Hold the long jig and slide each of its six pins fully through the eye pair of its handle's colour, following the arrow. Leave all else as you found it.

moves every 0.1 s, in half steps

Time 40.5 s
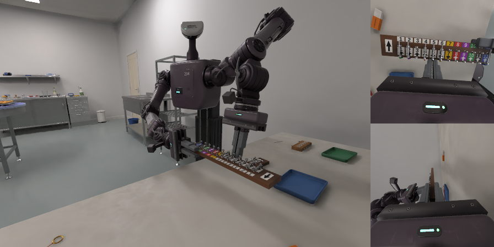C512 R508550376558500418504600502011e447540506 L535548363482598488442500582002e587445428

hold
hold
hold
L499496504
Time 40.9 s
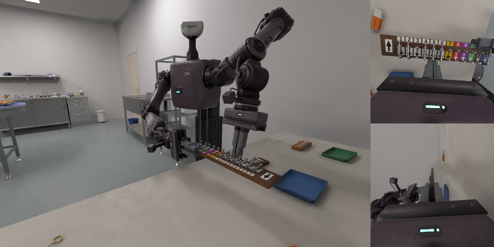C512 R508550376558500418504600502011e447540506 L536548363482598488442500582002e587445429

hold
hold
L499496504
hold
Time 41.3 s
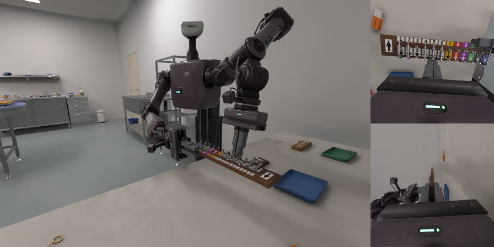C512 R508550376558499418504600502011e447541506 L535548363483598488442500582002e587445429

hold
L507496507
L514496513
L524496521
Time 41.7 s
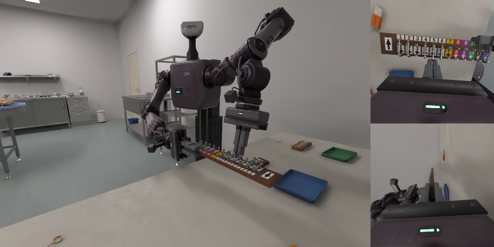C512 R509550376558499419504600502011e447540506 L537548364482598488443500582002e588445430

L531496527
L533494527
L530494522
L520498514
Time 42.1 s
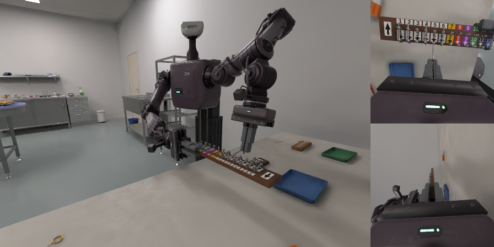C512 R509550376558500418504600502011e447540506 L544547369482598488443500582002e593443436

hold
L499498504
hold
L499496506500500500507
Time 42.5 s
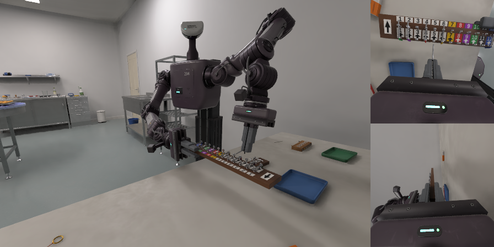C512 R508550376558500418504600502011e447540506 L544547369482598488443500582002e593443436

L494494521
L484492540498502500500
L465494560
L450496578500502500500
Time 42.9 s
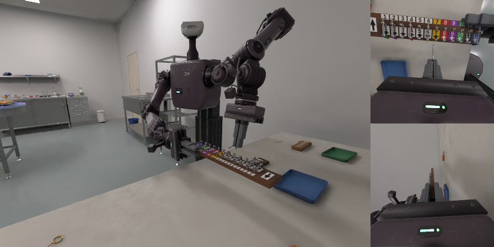C512 R509550376558500418504600502011e447540506 L539547379483598487443501582002e594441439

L446498583
L450502576500502500500
L459504553
L467504530502502500500
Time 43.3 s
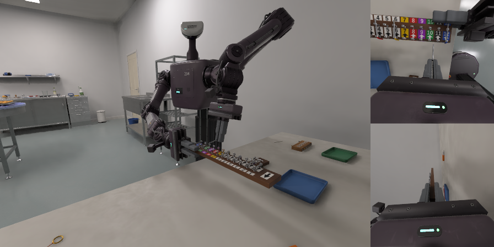C512 R508550376558500418504600502011e447540506 L529547392483598487444501583002e594441440

L483504515
hold
hold
hold
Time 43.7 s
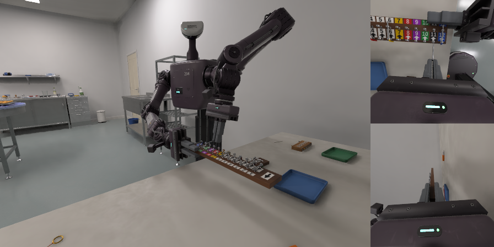C512 R509550376558500418504600502011e447540506 L527548394482598488445500583002e594442439

L500498502495500505500
L496500499492500509500
L496498499494500507500
L496498499
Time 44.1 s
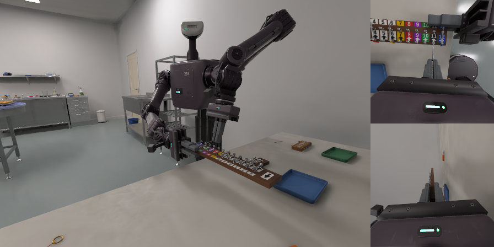C512 R509550376558500418504600502011e447540506 L526548393478596485445501583002e596443440

L496498499
L496498499
L496498501
L496498501
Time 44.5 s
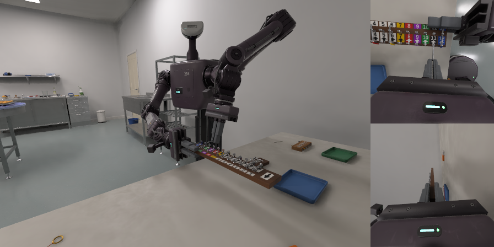C512 R508550376558500418504600502011e447540506 L525548392478596485445501583002e596443439

hold
L500498502
hold
hold
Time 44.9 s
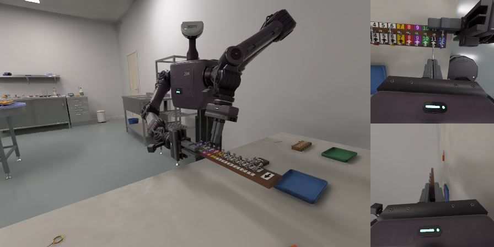C512 R509550376558500418504600502011e447540506 L525548392478596485445500583002e596443439

L492498498
L485498493
L482500490500498500500
L482500490
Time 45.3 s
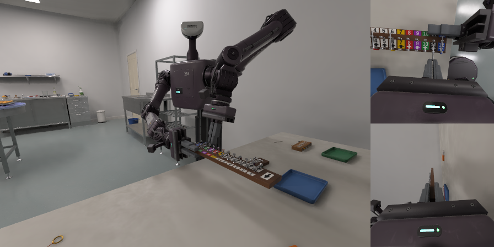C512 R508550376558500418504600502011e447540506 L522548390478596485444500583002e594444436

L489498496
L494496499
L496498499
L496498499
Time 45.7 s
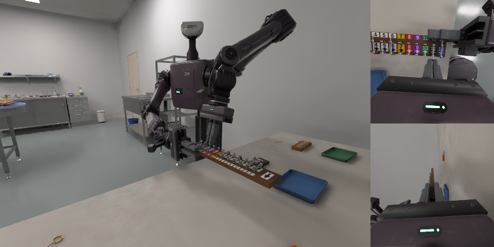C512 R509550376558500418504600502011e447540506 L520548389478596485444500583002e593445434

L498498502
hold
hold
L496498501
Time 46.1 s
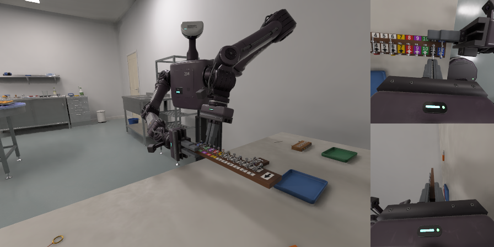C512 R509550376558500418504600502011e447540506 L520548388478596485444500583002e592445433

L492498498
L493498496
L494498499
L496498501
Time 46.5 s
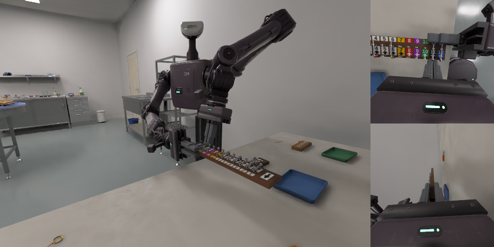C512 R508550376558500418504600502011e447540506 L518549387478596485444500583002e591445432

hold
L500498502
hold
L500498502500500500510
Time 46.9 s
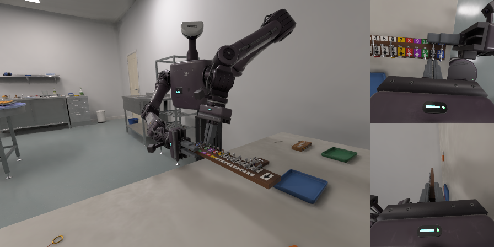C512 R508550376558500418504600502011e447540506 L518549387478596485444500583002e591445432

L500498502500500500507
hold
hold
hold
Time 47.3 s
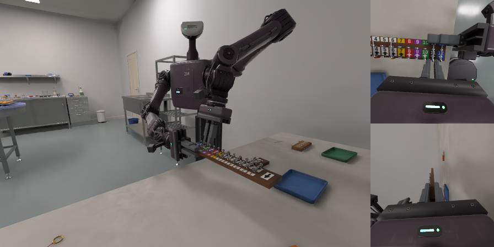C512 R509550376558500418504600502011e447540506 L518549387478596485444500583009e591445432

hold
L501496504
L507486507
L514476511
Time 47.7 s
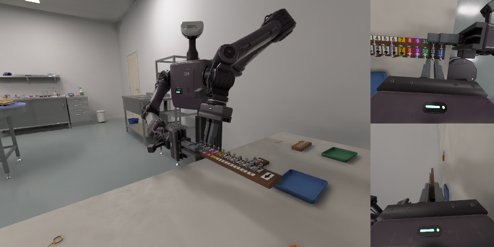C512 R509550376558500419504600502011e447540506 L519547388478596485444500583009e592445433

L527474499501498494500
L538478483506496491500e486480509
L546486456506498493500
L550494435
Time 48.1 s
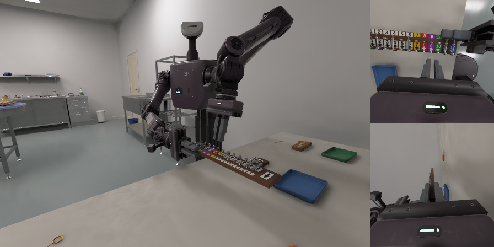C512 R508550376558500418504600502011e447541506 L528543381483598488443500582009e591441436

L554500427
L554500425
L554498425
L552496427
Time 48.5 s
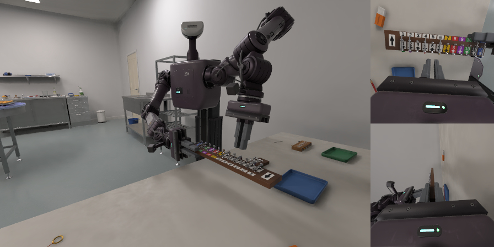C512 R509550376558500418504600502011e447541506 L540543363483598488443500582009e590443433

L551498429
L548500432
L535508448
L519514465
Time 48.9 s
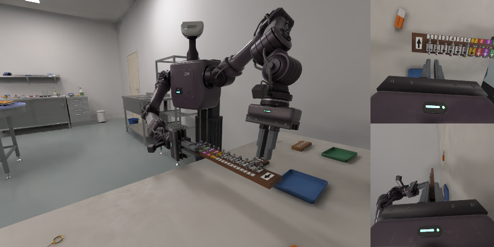C512 R509550376558500418504600502011e447541506 L549545350483598488443500582009e586446427

L504512482
L491508492
L488506498
L490506498
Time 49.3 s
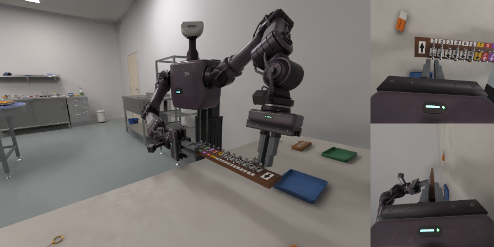C512 R508550376558500418504600502011e447541506 L548548347483598488443500582009e584448424

hold
L500500502
hold
hold
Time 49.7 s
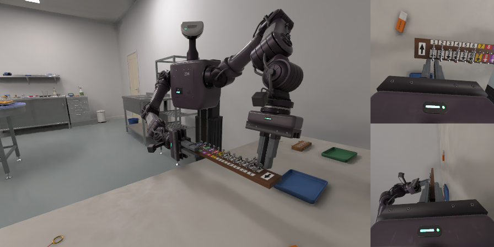C512 R509550376558500418504600502011e447541506 L547548347483598488443500582009e584449423

L499496504498500500491
hold
hold
L501498504
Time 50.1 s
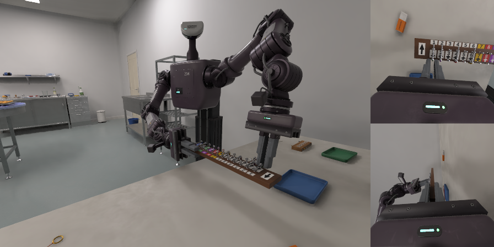C512 R509550376558500418504600502011e447541506 L547548347483598487443501582007e584448424

hold
hold
hold
hold
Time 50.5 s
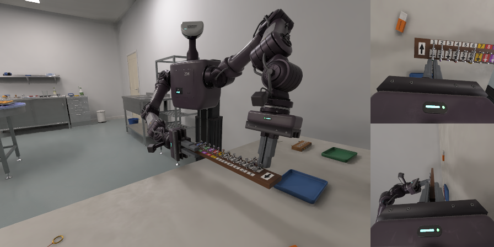C512 R509550376558500418504600502011e447541506 L547548347483598487443501582002e584448424

L507496507
L516496513
L526496522
L531494527
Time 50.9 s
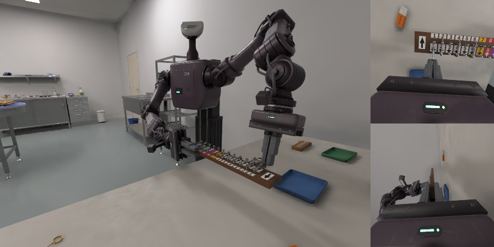C512 R509550376558500419504600502011e447541506 L551548350483598487443501582002e587448426

L533494527
L530496524
L517498516
hold
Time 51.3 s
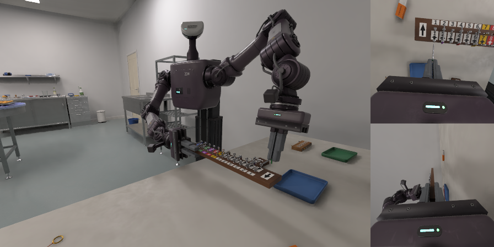C512 R509550376558500418504600502011e447541506 L556547353483598487443501582002e590446430

hold
hold
L491492523500498500507
L481490545
